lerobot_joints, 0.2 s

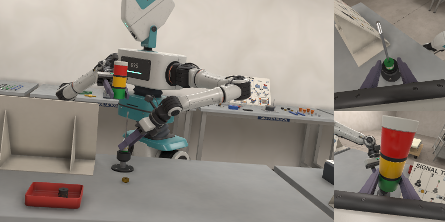R joints 54 16 -61 131 34 -64 32, 373 162 281, 39 85 -34, 91 -42 0, 54. L joints 80 86 -96 111 -55 50 -67, 410 266 100, 20 -66 -72, -96 -29 0, 48. Torso joints 352. Base. Camera 1518 1425 514, -74 -65 -16, -67 74 11
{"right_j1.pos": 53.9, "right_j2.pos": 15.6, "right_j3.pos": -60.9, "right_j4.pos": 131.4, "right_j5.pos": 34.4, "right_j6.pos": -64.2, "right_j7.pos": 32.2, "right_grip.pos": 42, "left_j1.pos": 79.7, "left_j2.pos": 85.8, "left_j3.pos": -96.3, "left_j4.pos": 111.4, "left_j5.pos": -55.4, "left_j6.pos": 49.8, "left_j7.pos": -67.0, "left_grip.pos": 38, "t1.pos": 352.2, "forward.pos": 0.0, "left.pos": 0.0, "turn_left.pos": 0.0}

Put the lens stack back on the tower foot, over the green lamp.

{"right_j1.pos": 54.0, "right_j2.pos": 14.1, "right_j3.pos": -61.4, "right_j4.pos": 130.2, "right_j5.pos": 33.2, "right_j6.pos": -64.7, "right_j7.pos": 32.6, "right_grip.pos": 35, "left_j1.pos": 81.6, "left_j2.pos": 89.1, "left_j3.pos": -93.8, "left_j4.pos": 110.8, "left_j5.pos": -54.4, "left_j6.pos": 55.3, "left_j7.pos": -67.0, "left_grip.pos": 38, "t1.pos": 352.3, "forward.pos": -0.3, "left.pos": 0.0, "turn_left.pos": 0.0}
